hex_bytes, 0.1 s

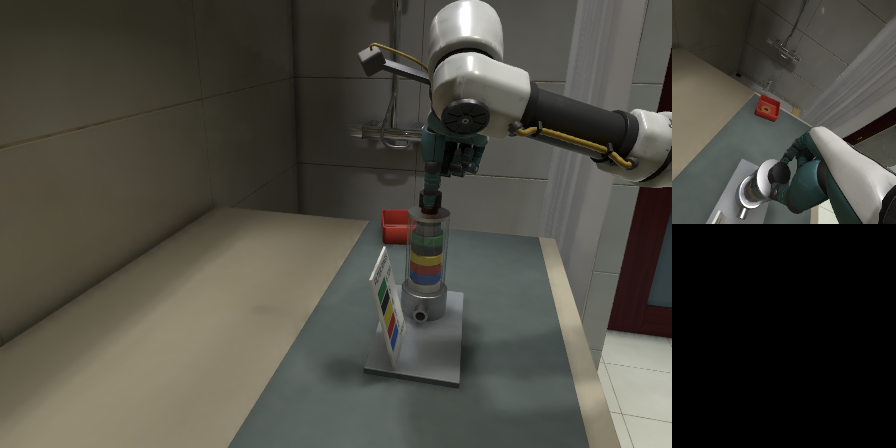R 129 208 641, -11 99 4, 33 0 94, 13, tips 14 27 124, 15 66 125, 6 45 62, -10 42 56, -22 42 51. Base. Camera 410, 0 37 93, 100 1 0

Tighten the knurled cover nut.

800800800800800800FEA8007E780F7FF829809800800800800800800800800800800800800
